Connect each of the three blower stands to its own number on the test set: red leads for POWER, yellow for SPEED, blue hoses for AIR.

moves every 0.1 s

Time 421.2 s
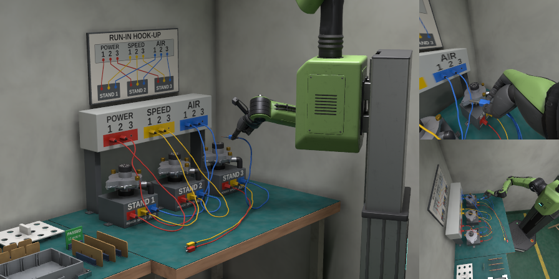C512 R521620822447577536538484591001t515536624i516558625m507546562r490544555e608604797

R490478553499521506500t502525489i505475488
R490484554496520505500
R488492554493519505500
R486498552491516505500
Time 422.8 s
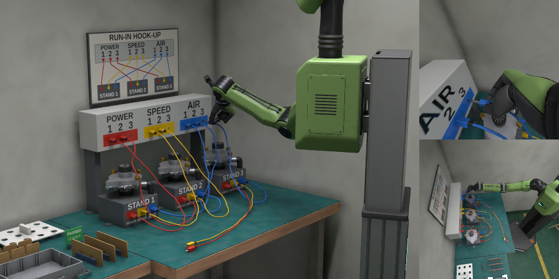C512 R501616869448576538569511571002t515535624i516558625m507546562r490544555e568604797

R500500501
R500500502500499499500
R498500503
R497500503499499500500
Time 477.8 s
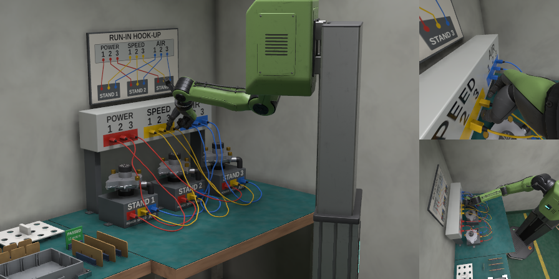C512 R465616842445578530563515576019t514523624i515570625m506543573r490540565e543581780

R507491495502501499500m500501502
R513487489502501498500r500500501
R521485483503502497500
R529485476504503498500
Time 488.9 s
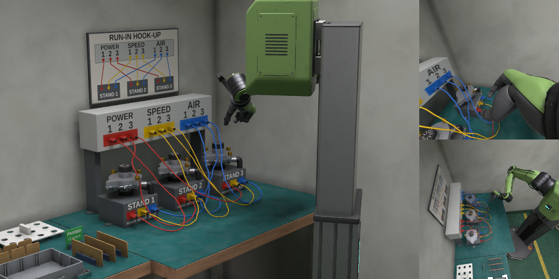C512 R517603801456577546571498570018t515524625i515570625m507544574r490540566e586556788

hold
hold
hold
hold
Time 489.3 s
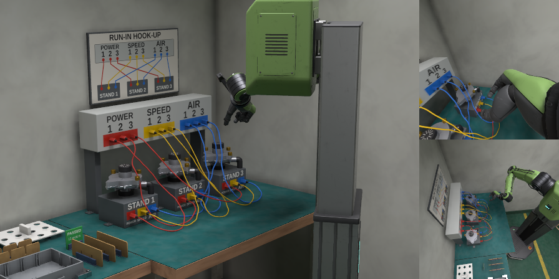C512 R517603801456577546571498570018t515524625i515570625m507544574r490540566e586556788

done
